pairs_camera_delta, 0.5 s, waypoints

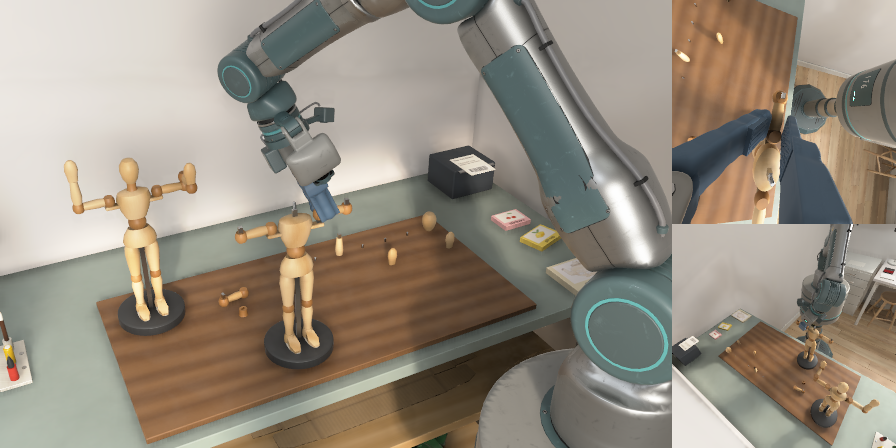R -15 -22 1141, 42 80 44, 31 33 -89, 18. Camera 844, 0 -86 -51

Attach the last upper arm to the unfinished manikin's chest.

position x=+0 y=+6 z=+4 rotation rx=+0.7 ry=+0.5 rz=-0.4 grip=-3
